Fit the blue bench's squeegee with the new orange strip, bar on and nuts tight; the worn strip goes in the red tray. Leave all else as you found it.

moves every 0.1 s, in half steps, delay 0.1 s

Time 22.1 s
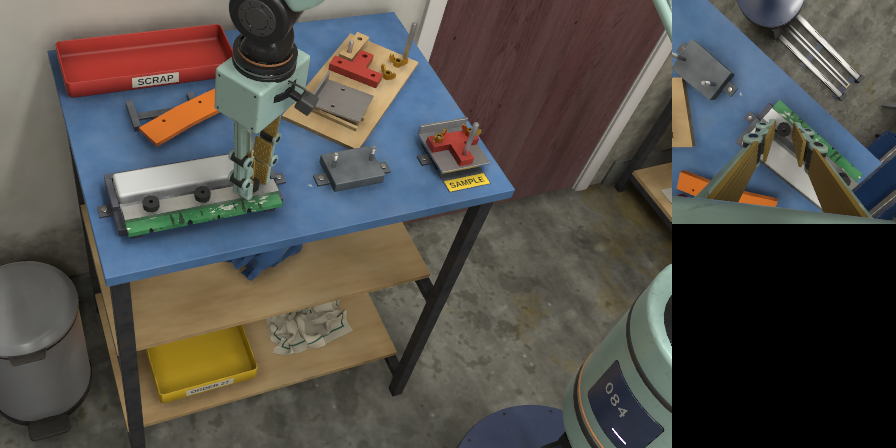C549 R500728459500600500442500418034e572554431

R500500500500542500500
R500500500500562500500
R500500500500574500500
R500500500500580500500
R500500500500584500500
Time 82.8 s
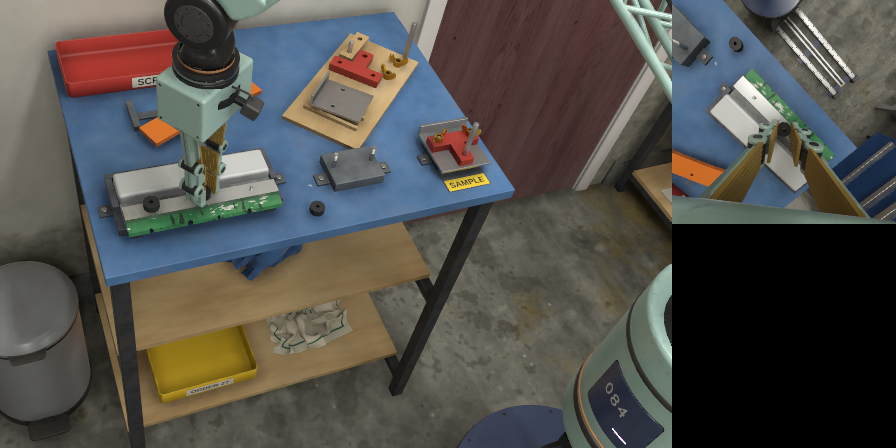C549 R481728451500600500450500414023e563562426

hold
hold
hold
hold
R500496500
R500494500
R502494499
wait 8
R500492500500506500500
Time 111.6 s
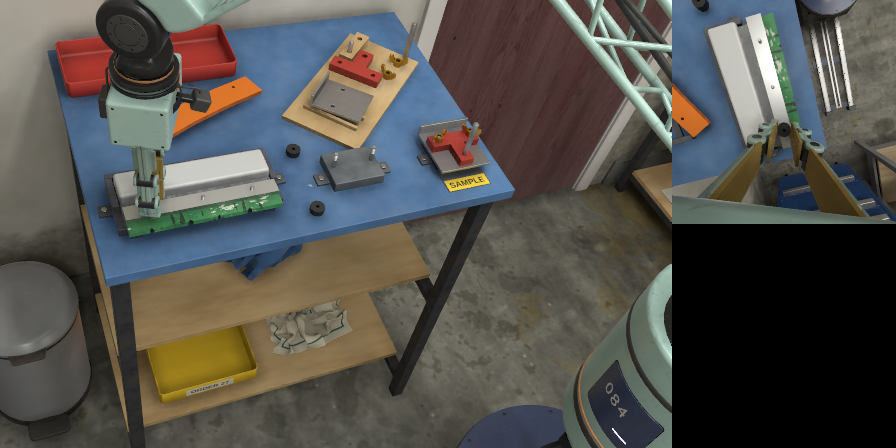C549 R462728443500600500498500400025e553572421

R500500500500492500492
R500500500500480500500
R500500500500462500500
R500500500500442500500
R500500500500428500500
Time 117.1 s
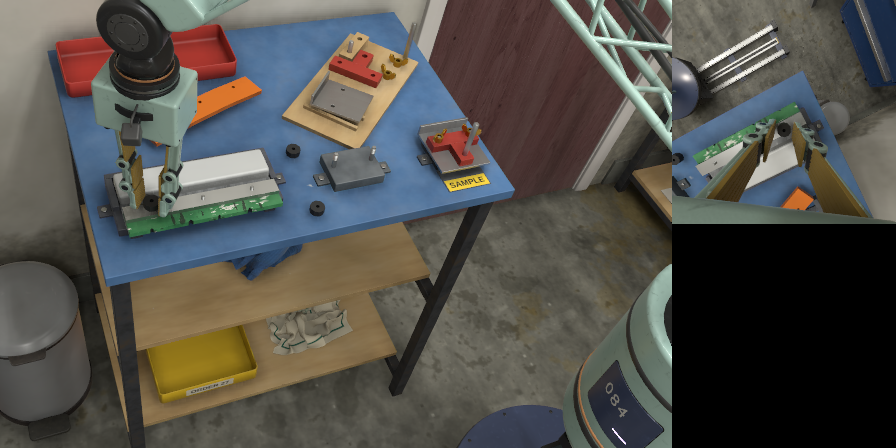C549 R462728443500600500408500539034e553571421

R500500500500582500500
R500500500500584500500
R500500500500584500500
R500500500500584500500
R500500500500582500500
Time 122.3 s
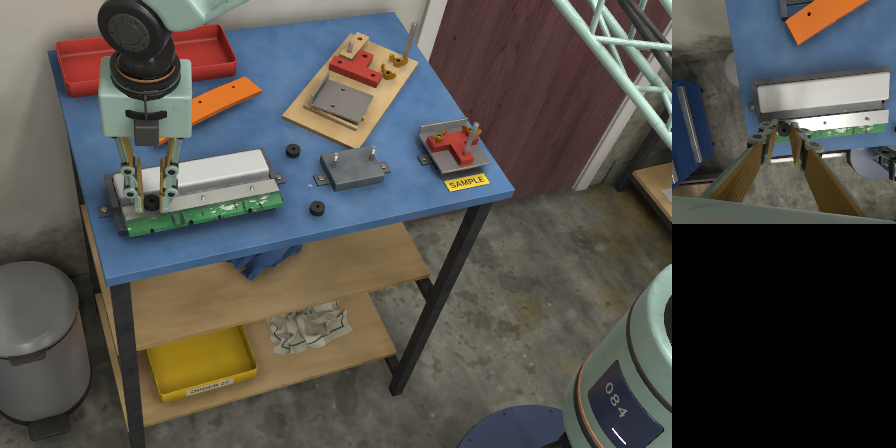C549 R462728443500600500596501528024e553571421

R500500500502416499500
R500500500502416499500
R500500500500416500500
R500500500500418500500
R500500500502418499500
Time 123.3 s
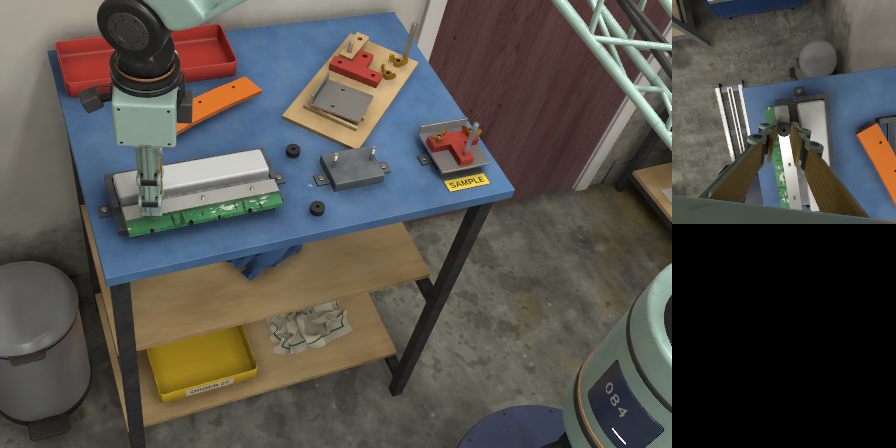C549 R462728443500600500475500597024e553571421

R499500498500416500500
R500500500500418500500
R500500500500418500500
R500500500500416500500
R500500500500416500500
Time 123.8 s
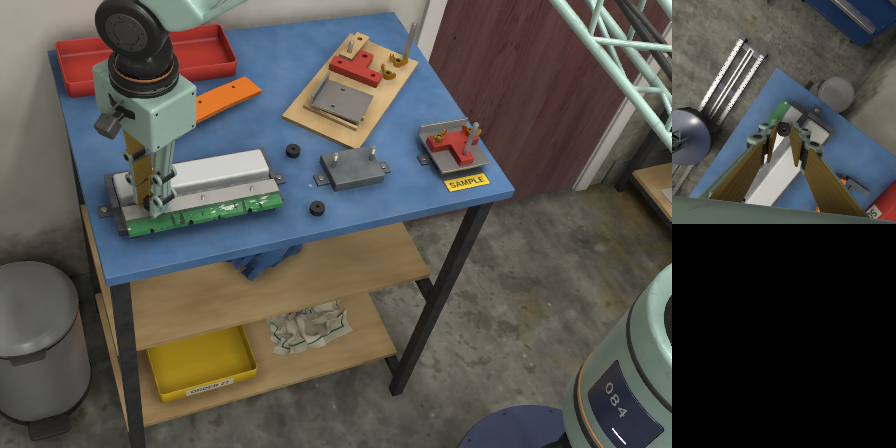C549 R462728443500600500415500552024e553572421

R500500500500416500500
R500500500500416500500
R500500500500418500500
R500500500500418500500
R500500500500416500500
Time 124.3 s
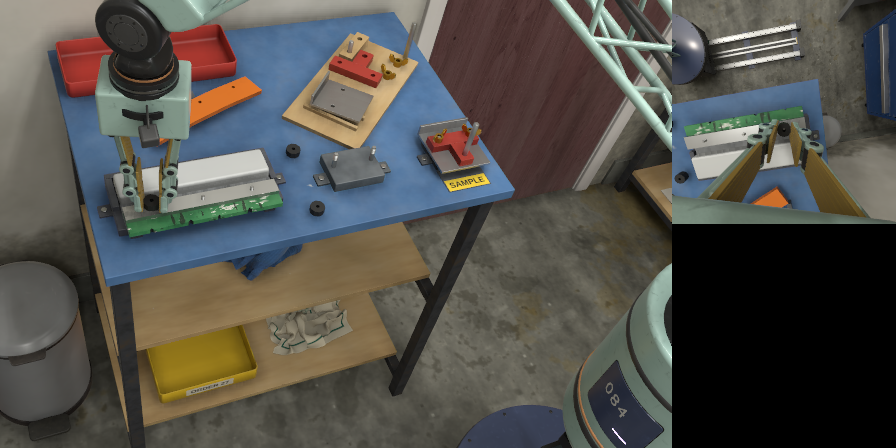C549 R462728443500600500402500478024e553571421

R500500500500416500500
R500500500500418500500
R500500500500426500500
R500500500500438500500
R500500500500456500500
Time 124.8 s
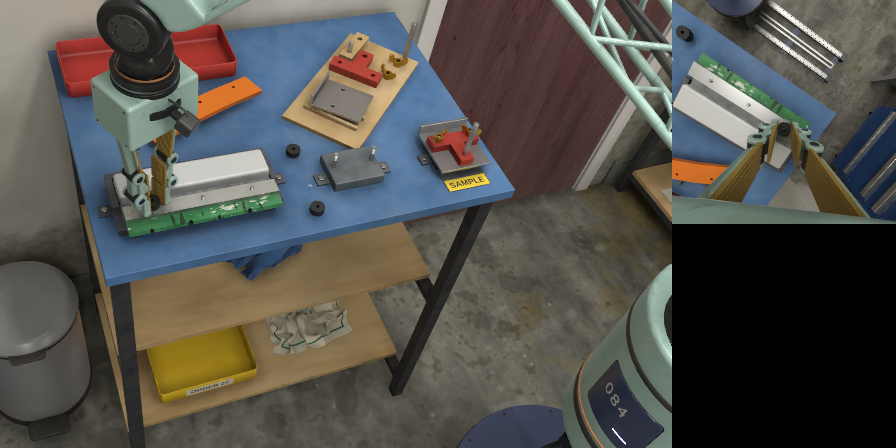C549 R462728443500600500441500419024e553571421

R500500500500474500500
hold
hold
hold
hold
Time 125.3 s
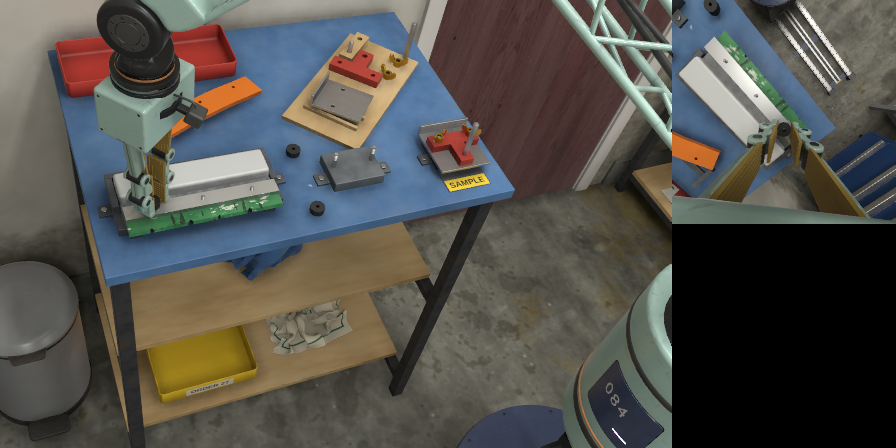C549 R462728443500600500455500411024e553571421

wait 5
R500496500
R500494500
R500494500
hold
hold
hold
hold
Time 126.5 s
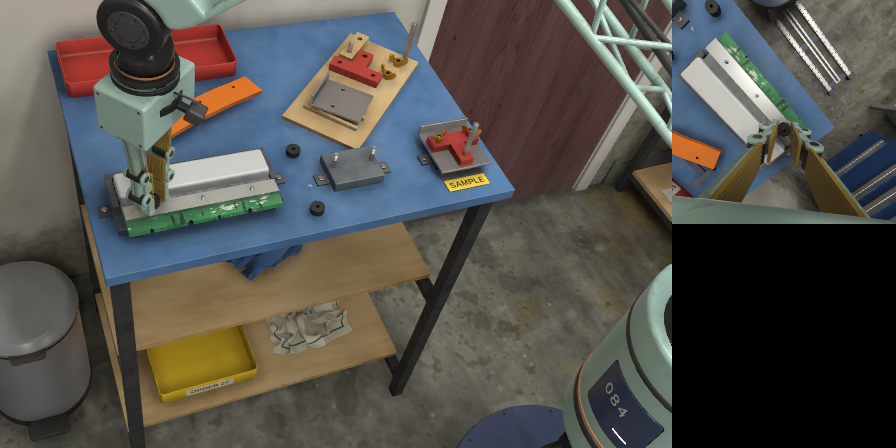C549 R462727443500600500455500411024e554571421

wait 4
R500492500500506500500
R500484500500514500500
R497470503500528500500
R490462513500538500500
R478470529499550498500
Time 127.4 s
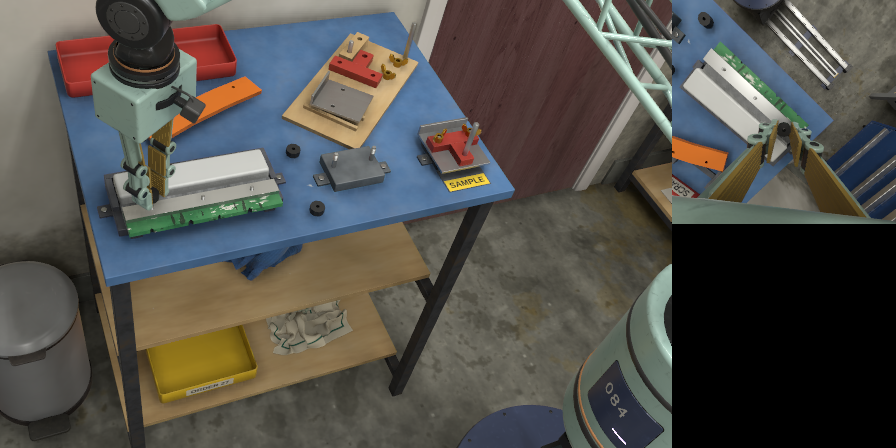C549 R461721444499600501439500420024e555569421

R466486546499558498500
R459500555500564500500
R457502556501568502500
R459500555501572502500
R458502554501572502500
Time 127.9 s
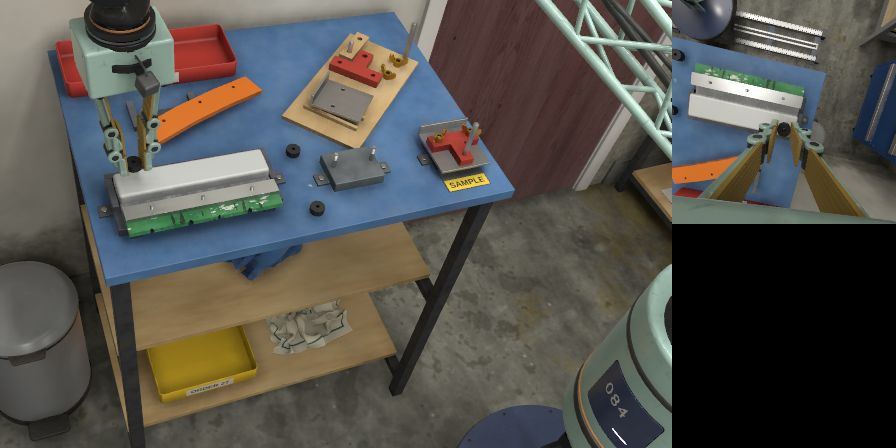C549 R451719458501600499405501468024e550578429

R460502553502570504500
R461502555503570503500
R461508555503572501500
R459518551503572501500
R468540541501570502500
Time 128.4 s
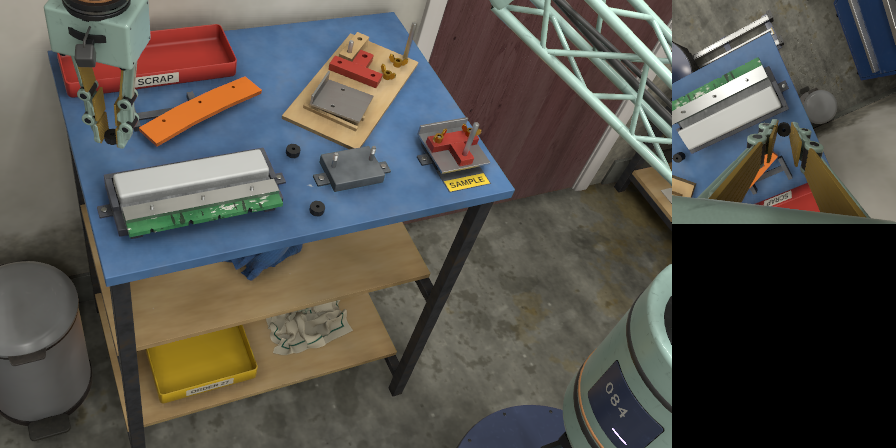C549 R441721472502600499406502533024e544592437

R478560529502568504500
R489570516503562503500
R495568504503552503500
R499552498503534503500
R499534498501516502500
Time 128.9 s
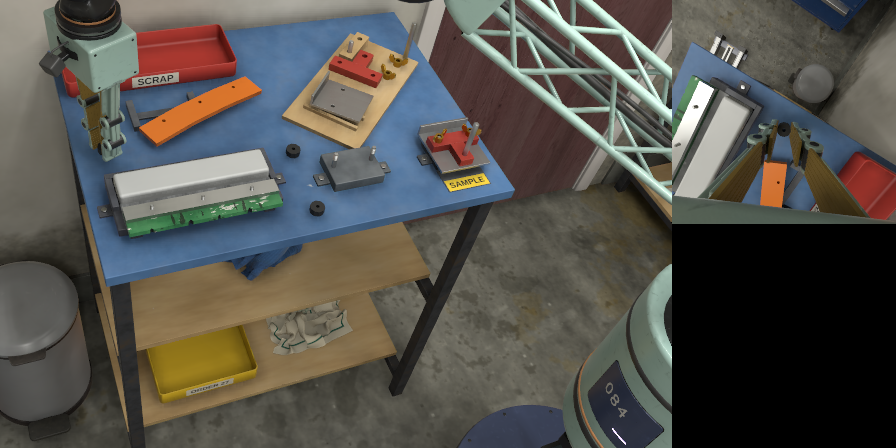C549 R438737476501600500433500575024e539603440

R502518499
R500512500500502500500
hold
R500504500
hold
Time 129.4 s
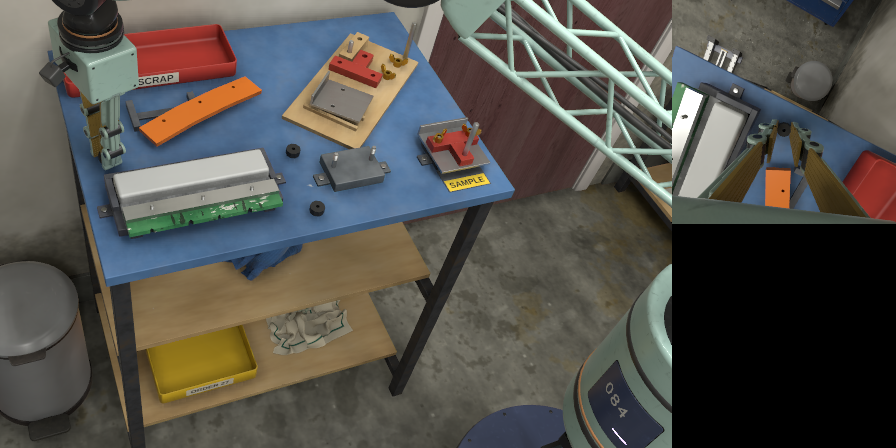C549 R438739476500600500436500576024e539604440

hold
R500500500
hold
hold
hold
R500500500500500500512
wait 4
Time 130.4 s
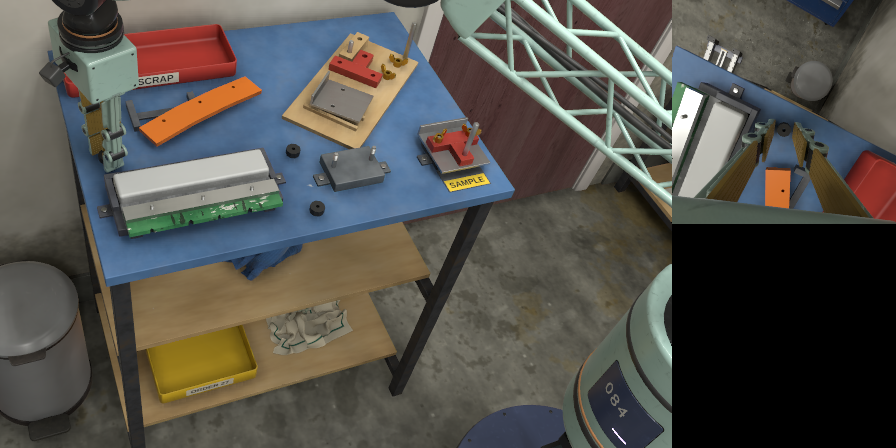C549 R438739476500600500436500576037e539604440

hold
R500490500
R500476500498500501495
R502450499498504505500
R506430495497508508500
R529420483496512511500
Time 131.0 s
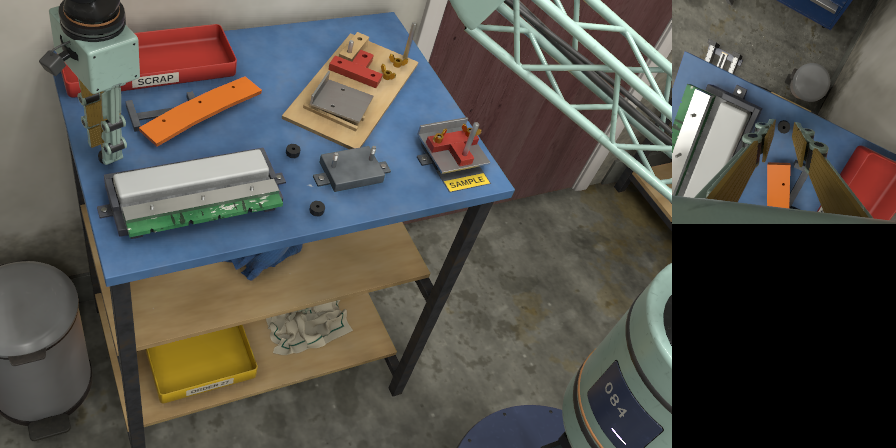C549 R439730475497600499438499578032e542596439

R552434470493514514500
R574460459491516515500
R584482452489516516500
R593498448487518515500
R598498445487518515500
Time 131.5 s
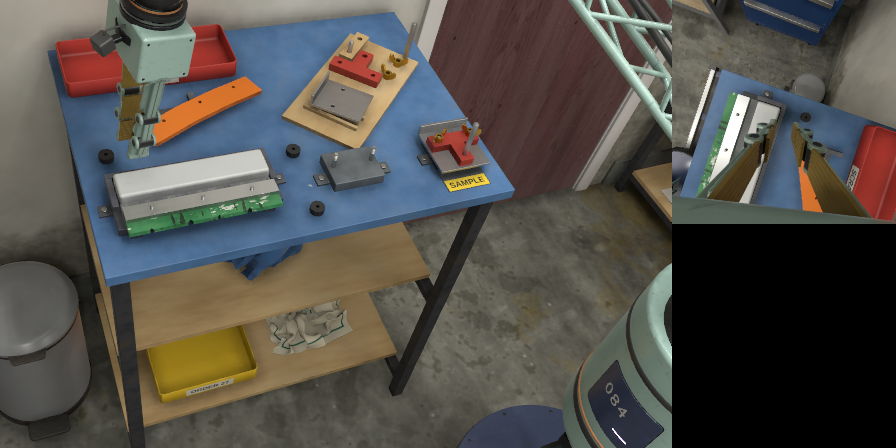C549 R457721464481598494450496587032e561567435

R598498445486518513500
R594500445485516511500
R578504454488512508500
R561512464491506504500
R534516478493502499500
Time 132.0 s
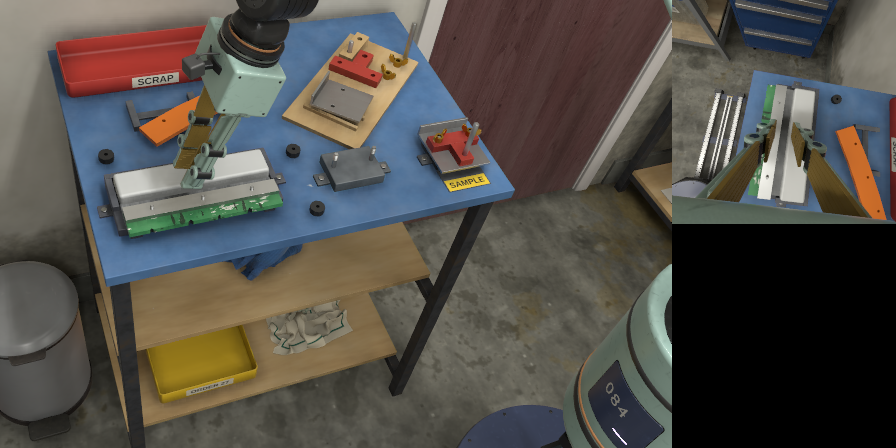C549 R479721452468594490463497593032e576551432

R514516492495502498500
R499512498
hold
hold
hold
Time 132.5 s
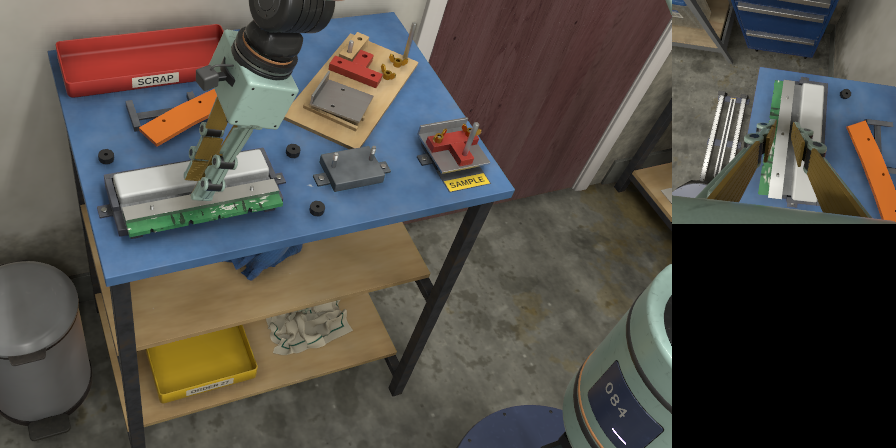C549 R481723451469594488464500593032e576552433

hold
hold
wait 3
R503510501500498500500
R503522501
R500530500
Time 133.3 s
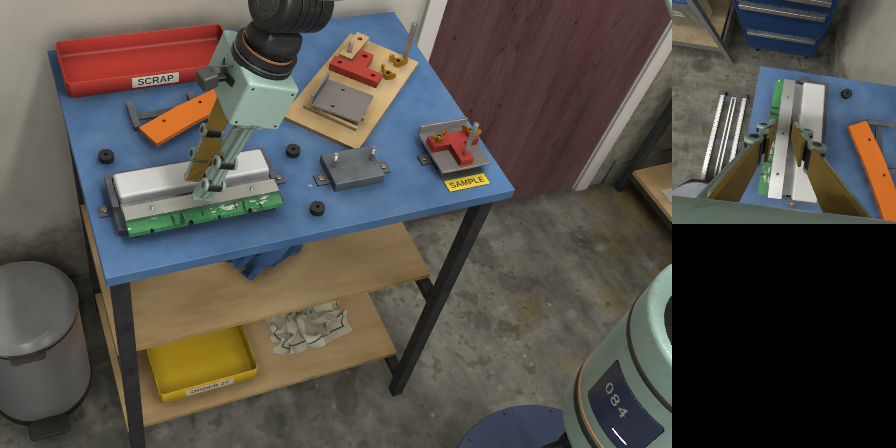C549 R481725451469594488463500593032e575553433

R500528500
R500522500
R500516500
hold
hold
